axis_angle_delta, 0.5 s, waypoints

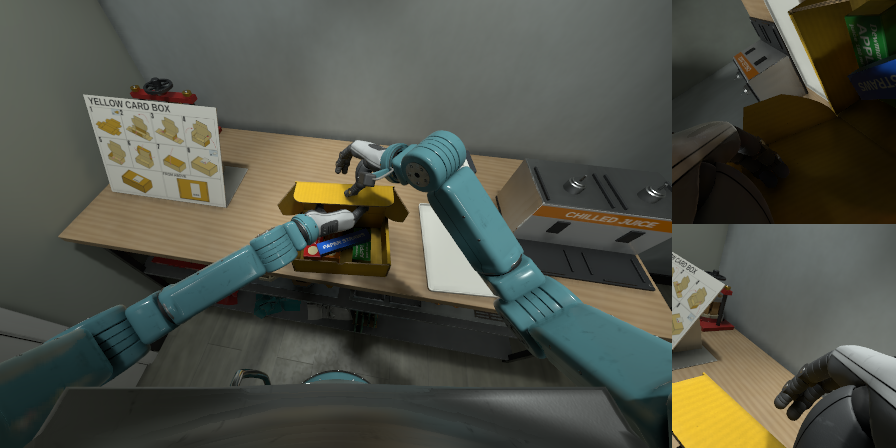R 518 -21 1014, 9 42 -90, 95 23 20, 46, tips 15 20 124, 21 80 126, 4 80 125. L 527 -13 948, 97 -12 -22, 12 99 1, 73, tips 15 -2 124, 21 -90 125, 4 -91 125. Base. Head 0 54. Camera 122 0 1407, 58 0 -81, 0 -100 0

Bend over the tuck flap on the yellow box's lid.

right position: -0.4 0.2 -3.6; rotation: -0.35 0.90 0.27 0.5; gripper: 6.0; thumb: 0.0 -1.4 0.0; index: 0.0 0.0 0.0; middle: 0.0 0.0 0.0
left position: -1.5 0.5 -2.5; rotation: 0.02 0.62 -0.79 0.2; gripper: 7.3; thumb: 0.0 -0.1 0.1; index: 0.0 0.0 0.0; middle: 0.0 0.1 0.0
base: 0.0 0.0 0.0
head: 0.2 0.0
